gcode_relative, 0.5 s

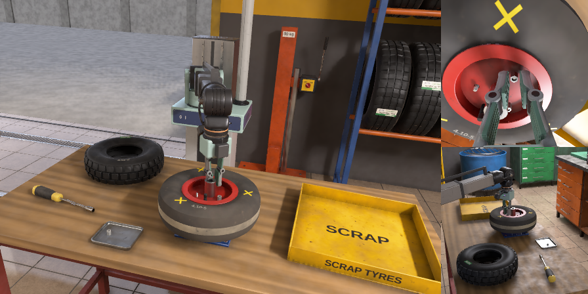R 795 242 128, 0 0 -100, -66 75 0, 14. Base. Camera 1614 427 586, -90 -19 -39, -23 97 5

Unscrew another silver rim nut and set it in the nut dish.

G91 G1 X-0.2 Y0.3 Z-0.1 A-0.1 B0.0 C-0.6 S0.1
